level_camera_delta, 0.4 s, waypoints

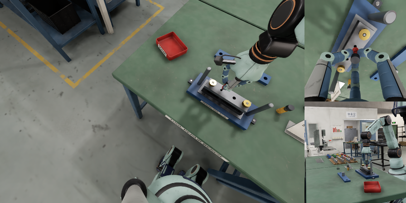R 279 419 232, 0 100 -1, 61 1 79, 12, tips 0 -14 146, 12 7 146, -13 7 145. Base. Camera 534, 0 93 36, 100 0 0

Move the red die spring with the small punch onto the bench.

R503494535500500500488t500506497i492495496m508495496 B500500500
